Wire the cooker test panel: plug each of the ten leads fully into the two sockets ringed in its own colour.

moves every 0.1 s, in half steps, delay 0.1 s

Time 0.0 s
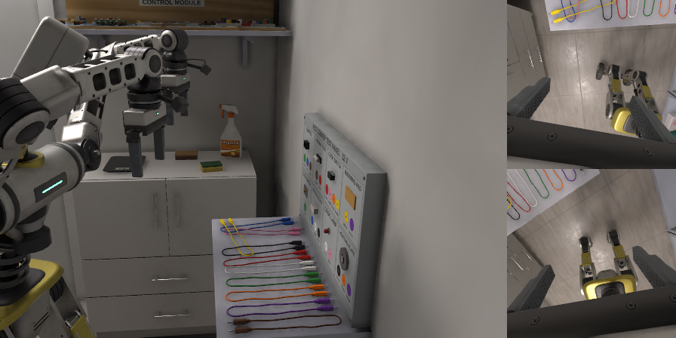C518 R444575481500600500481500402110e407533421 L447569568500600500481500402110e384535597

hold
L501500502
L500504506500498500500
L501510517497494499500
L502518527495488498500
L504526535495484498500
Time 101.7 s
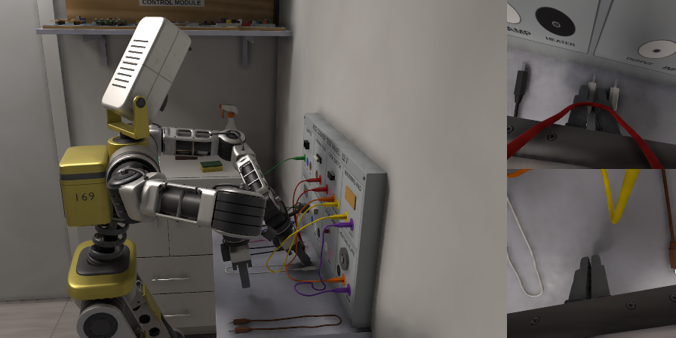C518 R496662501516599502509500400003e493580434 L541667537557582505510500400011e484596597

R501500502 L498498501
R499500509 L490482508
R498500522501500497500 L482466520e498470527
R500500548500500496500 L473468546e493466546
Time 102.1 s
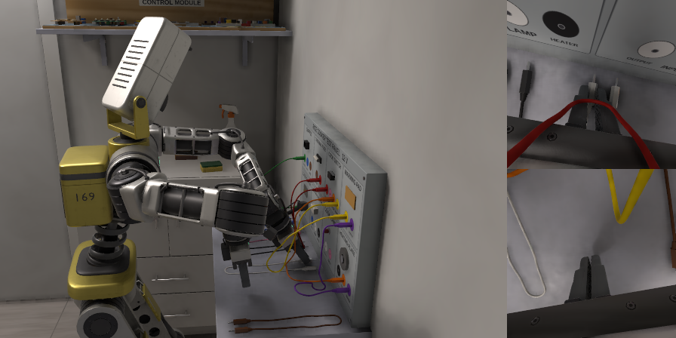C518 R496662502516599501509500400003e494580435 L540664538557582505509500400011e484595598

R501500571500500496500 L467476567e483470570
R506500588501500493500 L467480583e476476583
R517498588500498489500 L466482581e470478584
R550494568501498482500 L474486558e475482560
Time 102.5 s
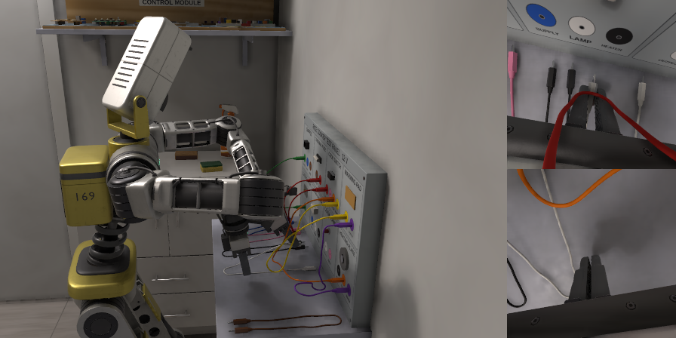C518 R498662518521598502509500400003e503580451 L533658554557582505509499400011e481588612

R582492542503500475500 L485492532
R600488522504500472500 L495496513
R604486511504500472500
R605486509503500471500
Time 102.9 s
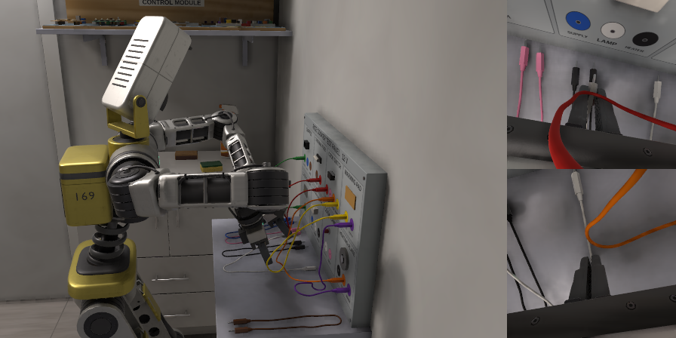C518 R515660527538592503509499400003e506579461 L530657560557582505510500400011e477586621

R603486508504500472517
R585488508504500477500 L501500497500502500500
R565492506501500482500
R534496503500498489500 L500500500
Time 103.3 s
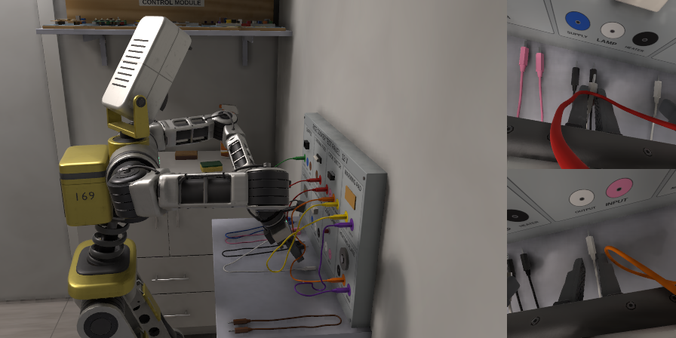C518 R536657529555584505509500400020e507580461 L530657560557582505509500400011e477586621

hold
hold
hold
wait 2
R508522499
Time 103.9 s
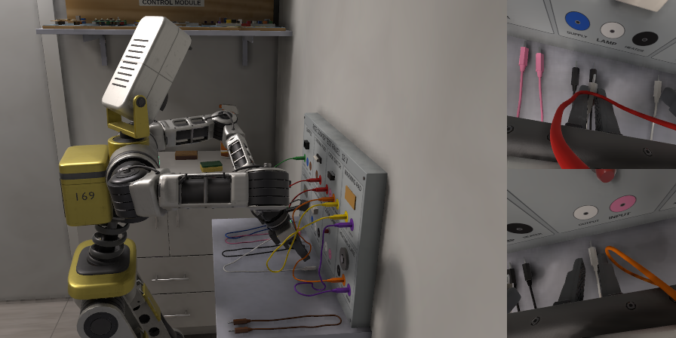C518 R538657529557582505510499400020e507580462 L530657560557582505509500400011e477586621

R517542499
R517546499
R511538500
R504522500502502499500
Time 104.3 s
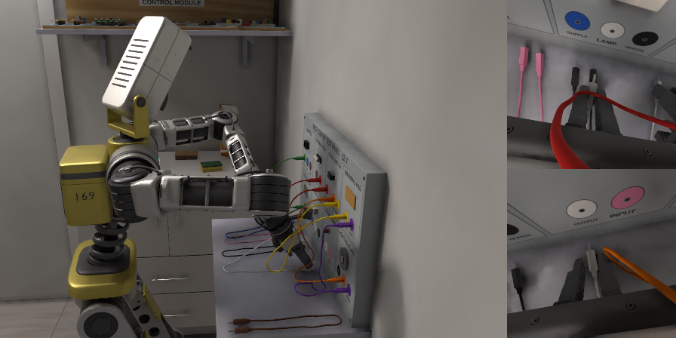C518 R541664529557582505510499400020e507584463 L530657560557582505509500400011e477586621

R502506499502502499480
R502502499500500500500
hold
hold
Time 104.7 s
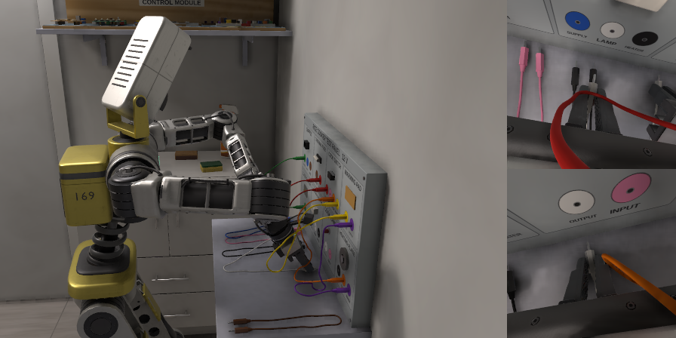C518 R542667529557582505509500400012e508586463 L530657560557582505509500400011e477586621

R496498500
R476486499499500503500 L494500500501500502500
R451472496500500506500 L482498499500500506500
R424468494500500515500 L453492496499500513500
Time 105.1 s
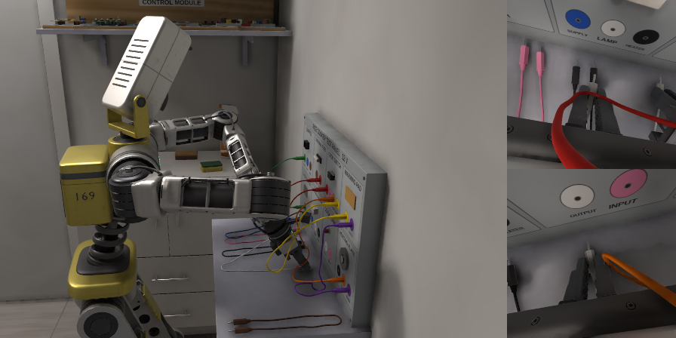C518 R538665529556583505509500400012e507585463 L529657560556583505509500400011e477586621

R406470491496500523500 L426486494498500522500
R395472491497500529500e494470492 L408484492497500529500e489476511
R390474491496500532500 L404484492498500531500
R390474491496500532500 L401482491498500531500
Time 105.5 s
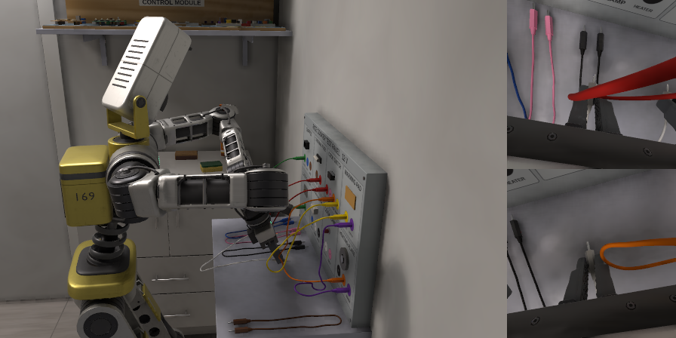C518 R517658527541591504509500400012e506580460 L512654558541591503509500400011e475583623

R395472491498500531500 L404478492498498531500
R413454493502500525500 L422464493495500526500
R437434493506500519500 L443448493490500517500e482474520
R467424494517500515500 L471438492480500508500e471476536
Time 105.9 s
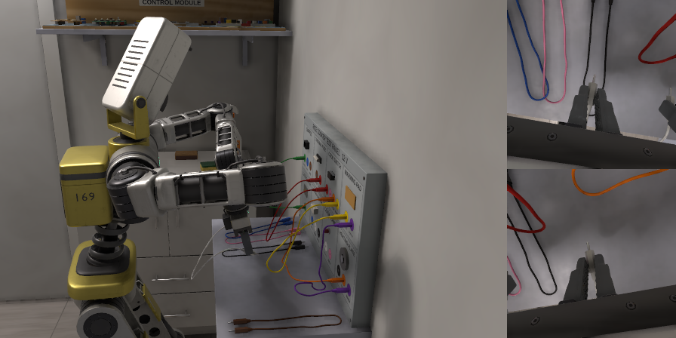C518 R497649525522597504509502400012e505575458 L494647557522598500509498400011e473579626

R495428493527500508500 L497438493472500501500
R533452495530502499500 L533460495472498490500
R565480499529504486500 L564482498474494478500
R591496506525508477500e478520457 L592496503478492472500
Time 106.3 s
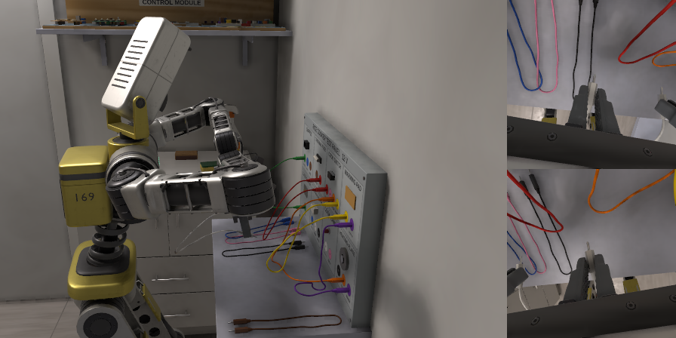C518 R499637524520595523508521403012e498573443 L496637555526595482509479403011e467577635

R606500511522512469500 L609500507482490466500
R615500511522512465500 L615500511486488465500e497522508
R612504510521512466500 L612504510486488465500
R600522507517510473500 L599522509489492472500
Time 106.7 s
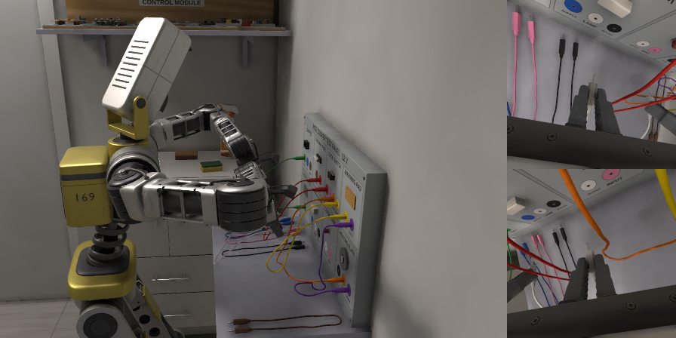C518 R522637526543583536508536407012e494578436 L519637557549583473510464407011e465583638

R583540507513506479500 L584542509492494480500
R559552506506504489500e512534514 L559554506495496489500
R535554505e513522516 L534554503e510528487
R514534503 L515534500
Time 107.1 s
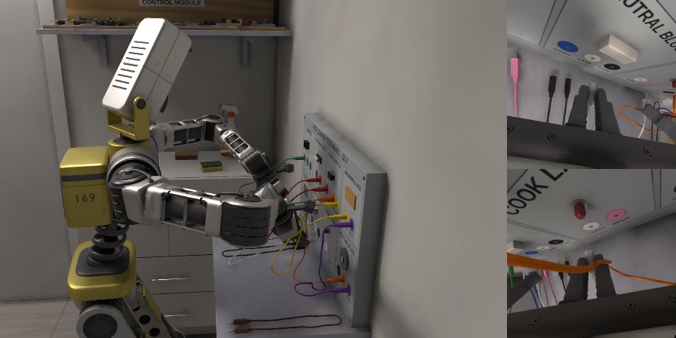C518 R538646527554575539508542410012e496586437 L535646559560575471509458410011e466592637

R503512501 L504512498
hold
hold
R516500498 L519500503
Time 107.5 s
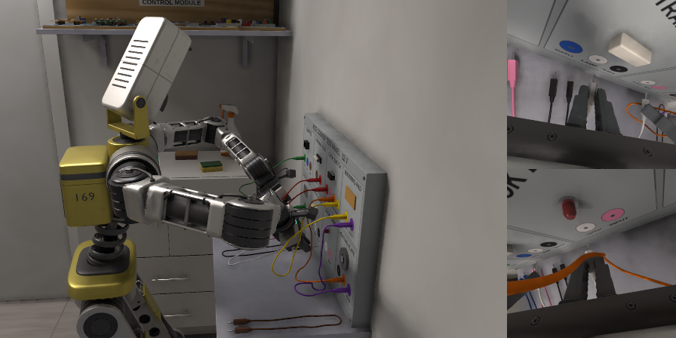C518 R539649528554575539508542410012e497587438 L536649559560575471508458410011e467593636

R530500499501500502500 L535500505
R530500500 L536500505499500498500
R526500500 L527498502
R522498502 L521498504
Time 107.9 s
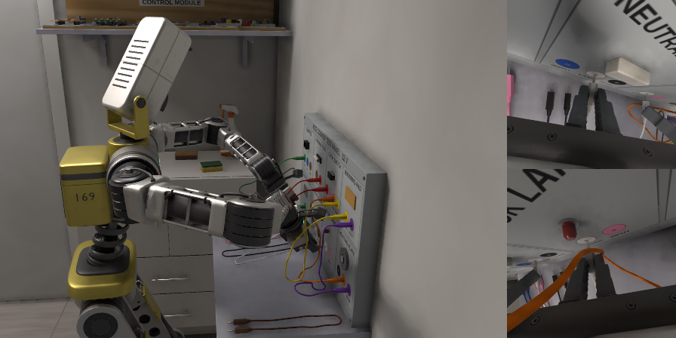C518 R544649527553575540508542410012e497587439 L542649559560574470508457410011e469594634

R524500501 L526500505
R529500501 L530500505
R530500500 L533498506
R538500502 L540500507
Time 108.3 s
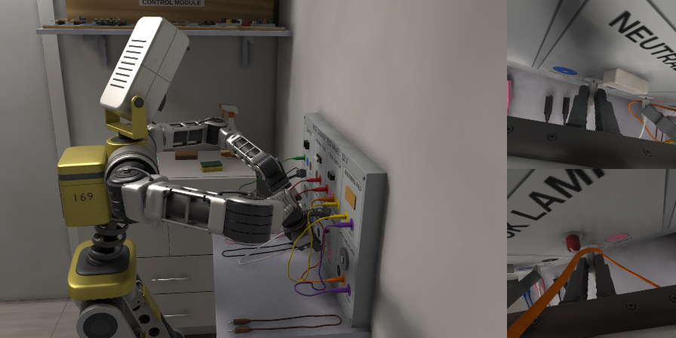C518 R547648528552576540508542410012e498587440 L544649559559575470508457410011e470594632

R544500501 L544500506
L540500507
hold
R528500499 L531500507e503494497
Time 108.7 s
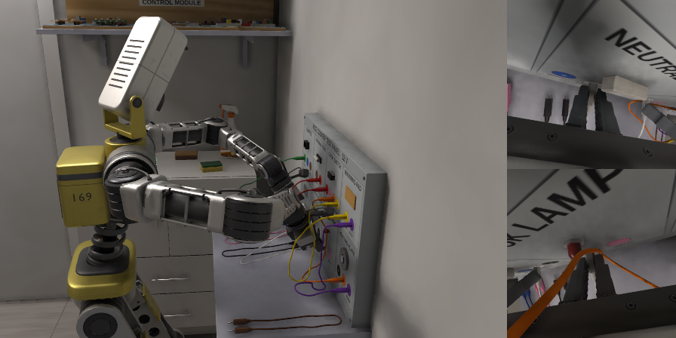C518 R548648528551576540508542410012e499586441 L545649559557576469508458410011e470594631

R519500499 L522500506e500498500
R510500498 L513500505e497504503
R501500497 L506500504e497506503
R501500497 L504500505e500502500
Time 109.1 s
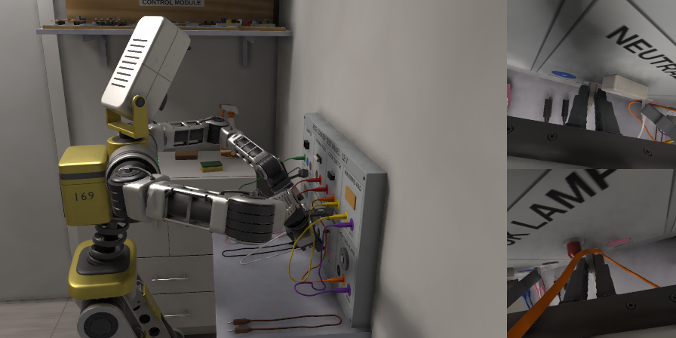C518 R548649528552575540508542410012e499586440 L545649559559575470508457410011e470593632

hold
hold
L500500500500500500500 B500500500
hold
hold
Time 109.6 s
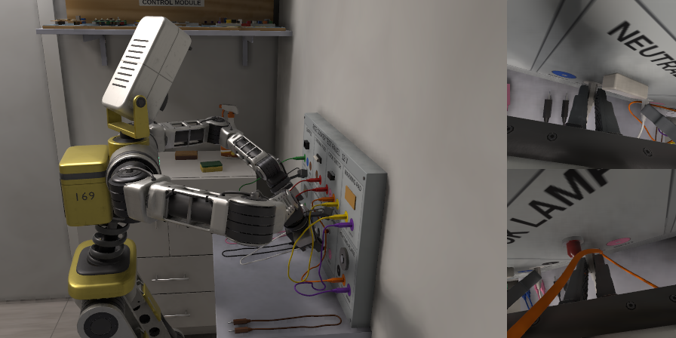C518 R548649528553575540508542410012e499587440 L545649559559574470508457410011e470593632

hold
R501500497500502500510 L500500500500500500510
R501500497500502500509 L500500500500500500509
hold
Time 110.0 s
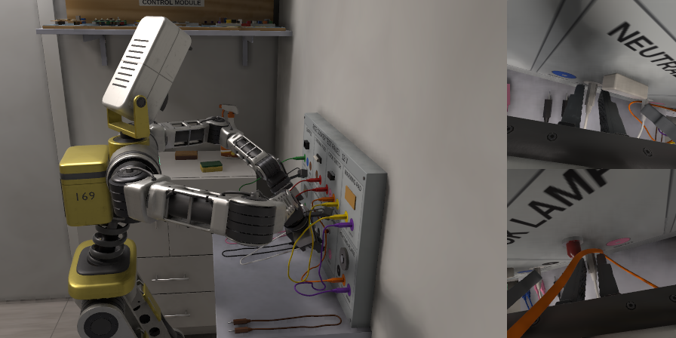C518 R548649528553575540508542410022e498587440 L545649559559575470508457410021e470593632

hold
R499498498 L498500501
R482486492 L483486507502498499500
R458470483 L465470514
R431466479497496508500 L462466513504500498500
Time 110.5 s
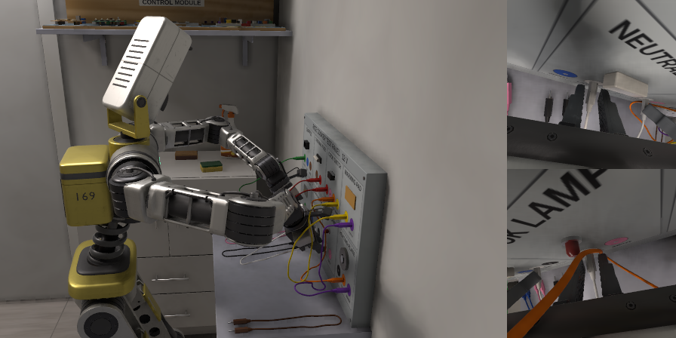C518 R547648527553575539507542410021e498586439 L544648560560575471508458410020e469592633

R410476481490494517500 L469474508508500499500
R396488484486490525500 L484486504512500502500
R387496488484488530500e491472495 L494496502514500503500
R383500489482488531500e498474501 L500500500513500501500
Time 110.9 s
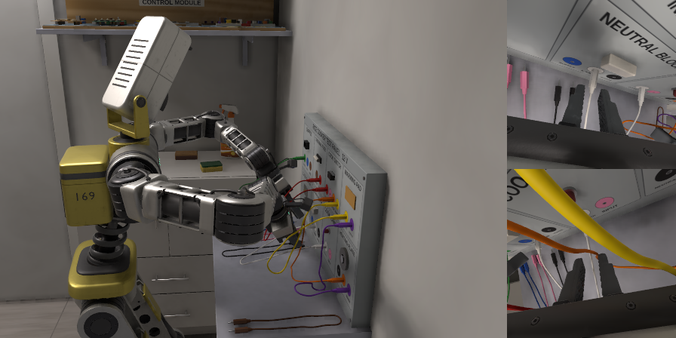C518 R528642523543582537507538408021e493582433 L537642562560576475508462408020e467588637

R381504490481488532486e505478511 L498500501513500501500
R390520500480488530500e520484533 L486498503518500501500
R401542512478490524500 L471496508520500502500
R433564527477496512500 L458496513520500502500
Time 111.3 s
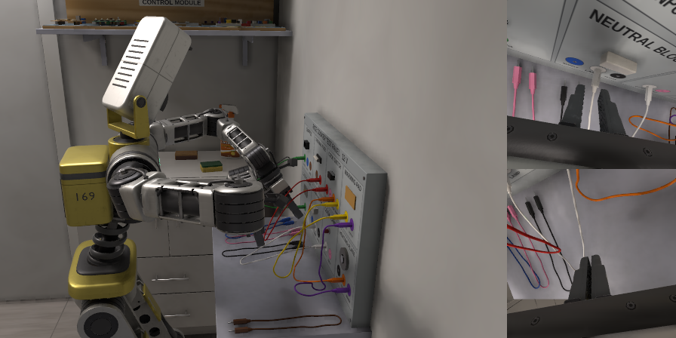C518 R503643521520594528508527404003e494578435 L536642563559579484509474404020e469586634

R467582540478500500500 L449500517520498502500e496476502
R488574539481500495500 L470532517520496502500e508492488
R496552528478500494500 L503566514523494504500
R500528515481500497500 L525576507519492503500
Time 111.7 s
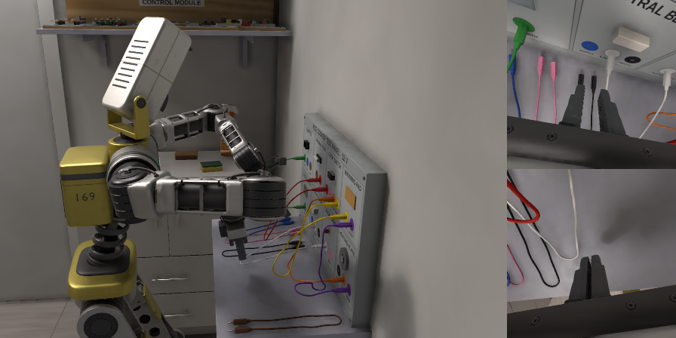C518 R494659528517598512509511401003e506582457 L527644566558581497510489401020e469582633

R500510506487500499500 L529564503513494501500
L520538502
L509514501
L502502499500500500500
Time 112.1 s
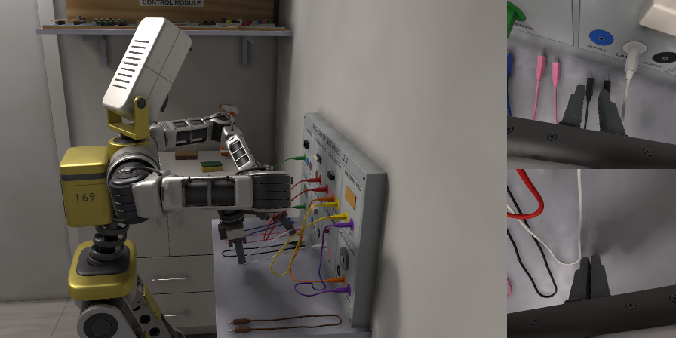C518 R494662530519598502509500400003e508583467 L533657567557582508514500401020e475589626

hold
hold
hold
hold
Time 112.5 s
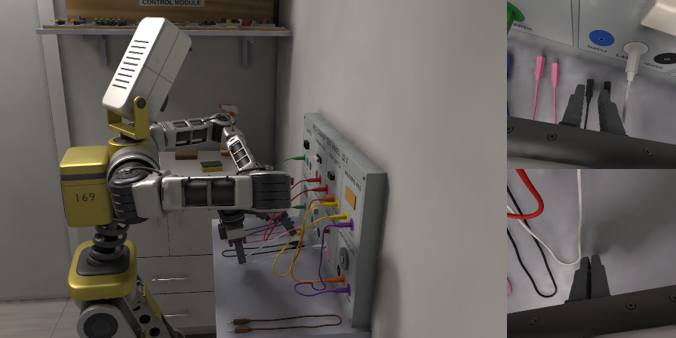C518 R494662530519598502509500400003e508583466 L533657567557582508515500401020e475589625

hold
hold
L507522501500490500500
L512542504500482500500
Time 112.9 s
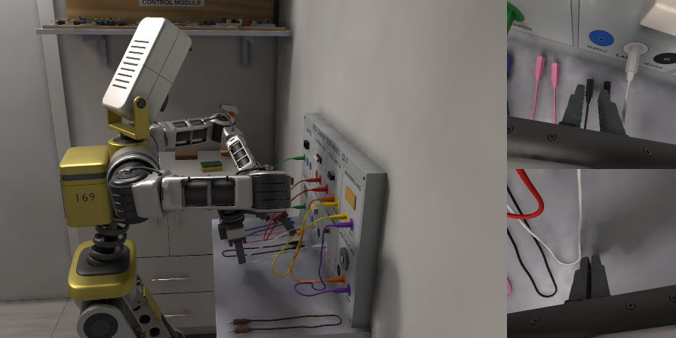C518 R494662530519598502509500400003e508583466 L533657567557582508514500401020e475589625

L512546504501486502500e509524481
L510536504e505516487
L505520502500498500500e503510492
hold
